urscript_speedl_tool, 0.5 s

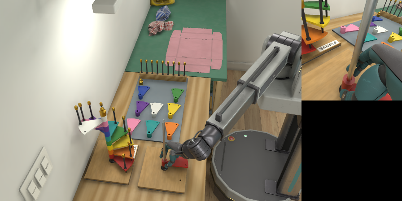R 19 1078 807, -44 89 -12, -24 1 97, 36, tips 14 22 122, 24 73 123, 6 73 123, -9 31 76, -18 32 66. Base. Camera 1966, -3 67 74, 100 4 0

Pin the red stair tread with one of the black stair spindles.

speedl(in_tool([-0.010, 0.000, -0.018, 0.00, 0.00, 0.00]), a=5)
rq_move(156)
set_thumb([0.000, 0.000, 0.000])
set_index([0.000, 0.000, 0.000])
set_middle([0.000, 0.000, 0.000])
set_ring([0.000, 0.000, 0.000])
set_little([0.000, -0.001, 0.007])
set_base([0.000, 0.000, 0.000])
